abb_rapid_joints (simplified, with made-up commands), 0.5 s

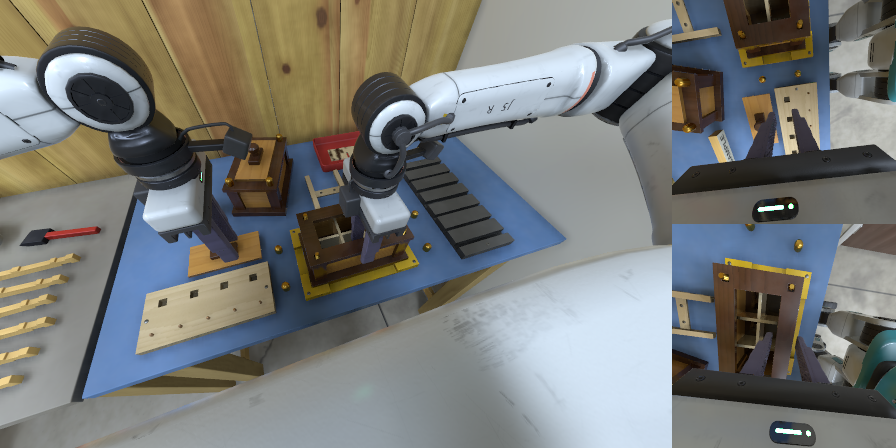R joints 98 44 -96 129 -85 86 -4, 335 -145 960, 0 0 -100, -100 3 0, 44. L joints 96 31 -86 112 97 -95 -10, 389 89 999, 0 0 -100, -100 2 0, 30. Torso joints 378. Base. Head -19 54. Camera 139 -24 1338, 56 -19 -81, -32 -95 0
T_ROB_R: MoveAbsJ [98.4,43.8,-95.6,128.5,-85.0,86.3,-4.3], v10, fine, tool0;
T_ROB_R: g_MoveTo 43.6;
T_ROB_L: MoveAbsJ [95.6,30.6,-85.8,111.5,97.2,-94.6,-10.0], v10, fine, tool0;
T_ROB_L: g_MoveTo 29.8;
Set_torso [378.1];
Set_base [0.0,0.0,0.0];
Set_head [-18.9,53.9];

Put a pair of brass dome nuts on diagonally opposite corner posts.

T_ROB_R: MoveAbsJ [101.0,44.6,-92.9,128.3,-80.8,88.9,-6.2], v60, fine, tool0;
T_ROB_R: g_MoveTo 30.2;
T_ROB_L: MoveAbsJ [95.5,26.6,-85.9,106.8,96.8,-94.8,-10.7], v50, fine, tool0;
Set_base [-0.2,0.0,0.0];
